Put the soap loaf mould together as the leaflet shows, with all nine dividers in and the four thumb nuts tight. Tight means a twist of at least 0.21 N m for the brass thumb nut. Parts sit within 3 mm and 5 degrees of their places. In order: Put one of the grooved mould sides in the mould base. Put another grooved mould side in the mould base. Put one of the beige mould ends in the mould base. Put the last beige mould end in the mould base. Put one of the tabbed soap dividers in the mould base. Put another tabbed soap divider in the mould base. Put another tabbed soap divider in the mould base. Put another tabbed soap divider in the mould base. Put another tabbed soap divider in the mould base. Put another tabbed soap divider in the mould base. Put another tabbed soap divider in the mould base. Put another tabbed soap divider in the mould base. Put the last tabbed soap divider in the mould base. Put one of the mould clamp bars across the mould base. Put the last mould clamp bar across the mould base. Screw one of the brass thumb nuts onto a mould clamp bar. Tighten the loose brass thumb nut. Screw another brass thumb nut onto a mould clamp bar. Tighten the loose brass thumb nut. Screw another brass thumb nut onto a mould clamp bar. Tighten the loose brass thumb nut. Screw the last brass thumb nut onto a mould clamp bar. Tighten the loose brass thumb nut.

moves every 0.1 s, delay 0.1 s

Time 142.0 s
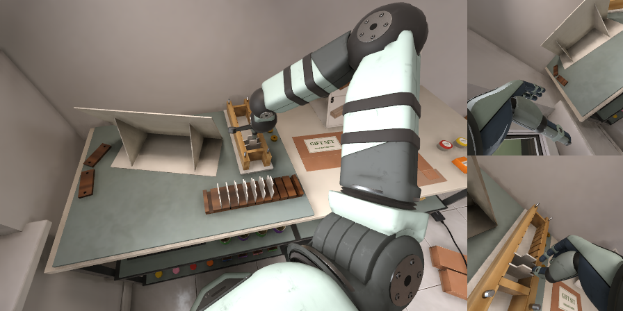C553 R519631371503600506515493599005t513526605i513552605m506537562r492534556e551532323 L383580260500600500529500404080t513510603i518411604m503411605r489410602e445504233 E469553

R505501480500519500500
R506501480500519500500
R506501480500519500500
R506501481500519500500
R506501481500519500500e483503501
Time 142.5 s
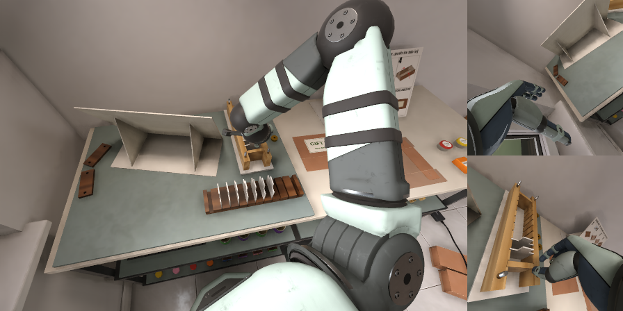C553 R522631361504600506547493588005t513526605i513552605m506537562r492534556e539531323 L383580260500600500529500404080t513510603i518411604m503411605r489410602e445504233 E469553

R506501480500519500500e485504502
R506501480500519500500e483502499
R506501480500519500500e479498495
R506501480500519500500e481498495
R505500480500518500500e484498496
